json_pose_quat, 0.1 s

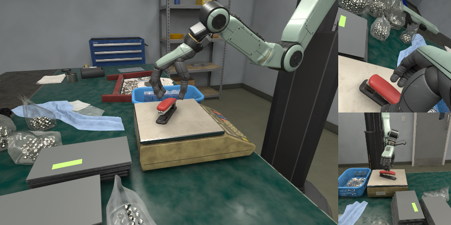R 542 -421 205, 0 0 -100, 29 -96 1, 51, tips 19 18 148, 27 88 150, 5 88 150, -16 86 146. Camera 1098 -108 423, -79 -45 -41, -49 87 -1
{"arm": {"position": [0.542, -0.421, 0.205], "rotation": [0.002, 0.989, 0.145, 0.001], "gripper": 0.051, "thumb": [0.019, 0.018, 0.148], "index": [0.027, 0.088, 0.150], "middle": [0.005, 0.088, 0.150], "ring": [-0.016, 0.086, 0.146]}}

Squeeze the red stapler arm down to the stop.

{"arm": {"position": [0.558, -0.417, 0.210], "rotation": [0.002, 0.989, 0.145, 0.000], "gripper": 0.064, "thumb": [0.019, 0.013, 0.148], "index": [0.027, 0.095, 0.150], "middle": [0.005, 0.096, 0.150], "ring": [-0.016, 0.096, 0.146]}}
